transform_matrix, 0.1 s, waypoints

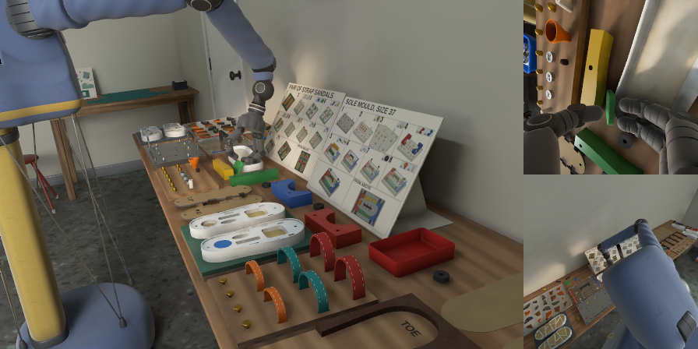R 603 -462 21, -47 -3 -88, 88 3 -47, 22, tips 0 -23 159, 15 21 160, -15 21 160. Base. Camera -34 -1858 474, 43 84 -32, 87 -48 -9
matrix: -0.041 0.881 -0.472 0.603 0.999 0.032 -0.027 -0.462 -0.009 -0.472 -0.881 0.021; gripper: 0.022; thumb: 0.000 -0.023 0.159; index: 0.015 0.021 0.160; middle: -0.015 0.021 0.160
base: 0.000 0.000 0.000

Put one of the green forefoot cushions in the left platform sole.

matrix: -0.042 0.881 -0.471 0.601 0.999 0.033 -0.027 -0.461 -0.009 -0.472 -0.882 0.017; index: 0.015 0.022 0.160
base: 0.000 0.000 -0.001
